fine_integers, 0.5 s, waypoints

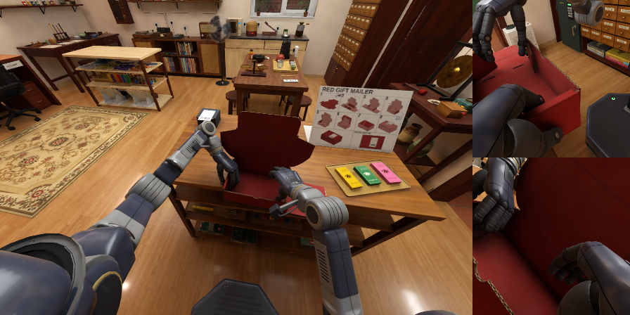R 466 -85 896, 34 14 -93, 86 35 37, 64, tips 17 5 125, 21 85 125, 4 84 125, -12 85 122, -27 89 109. L 476 111 848, -44 4 -90, 25 96 -9, 2, tips 21 -50 122, 21 -68 125, 4 -66 123, -12 -63 121, -28 -66 109. Base. Camera 111 12 1392, 70 10 -71, 14 -99 0
46634,-8453,89644,16158,24011,4626,6407,1749,546,12451,2079,8461,12544,413,8444,12523,-1223,8507,12179,-2747,8852,10928,47551,11063,84832,-3701,-26594,358,199,2062,-5007,12220,2141,-6834,12506,417,-6578,12291,-1199,-6312,12091,-2839,-6598,10899,0,0,0

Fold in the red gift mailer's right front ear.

45575,-15712,93704,14755,24078,6033,7201,1518,327,12428,2075,8890,12527,416,8891,12512,-1220,8943,12162,-2719,9126,10857,47269,11122,83807,-3219,-26155,405,0,2115,-8423,9861,2037,-4561,11695,441,-5890,12078,-1171,-6044,12010,-2771,-6619,10896,5,8,2
